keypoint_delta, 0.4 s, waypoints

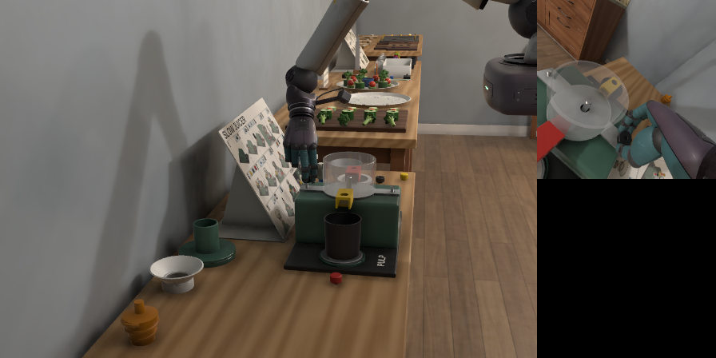R 80 449 1420, 0 100 -1, -7 -1 -100, 17, tips 15 27 124, 25 57 125, 7 61 124, -10 43 56, -22 42 51. Base. Camera 603, -1 30 95, 100 3 0

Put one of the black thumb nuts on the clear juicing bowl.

R499507498513501481487501523t504530489i496486495m499488495r500500500l500500500
